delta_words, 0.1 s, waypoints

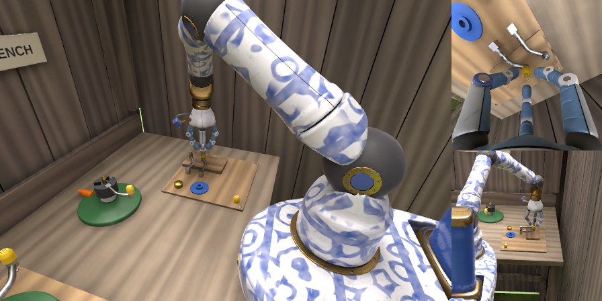R -67 429 723, 0 100 0, -10 0 100, 31, tips 0 -23 146, 20 11 147, -20 12 146. Base. Camera 506, 2 52 85, 100 -3 0

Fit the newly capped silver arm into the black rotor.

R right 1 down 7 near 1 tipaway 0 close 3t500502500i497499500m502499500 B500500500
